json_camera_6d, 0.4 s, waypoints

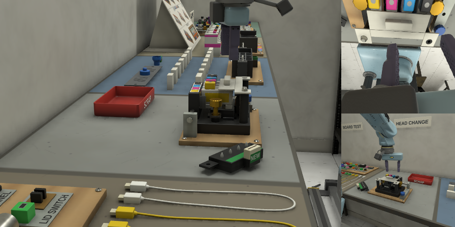R 117 -114 932, 0 96 27, -15 -27 95, 50. Base. Camera 1141, -1 -96 -27
{"arm": {"position": [0.117, -0.114, 0.932], "rotation": [-0.989, 0.044, -0.140, -0.147, -0.269, 0.952], "gripper": 0.050}, "base": [0.000, 0.000, 0.000]}

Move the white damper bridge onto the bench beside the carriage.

{"arm": {"position": [0.104, -0.076, 0.921], "rotation": [-0.991, -0.033, 0.132, 0.136, -0.272, 0.953], "gripper": 0.050}, "base": [0.000, 0.000, 0.000]}
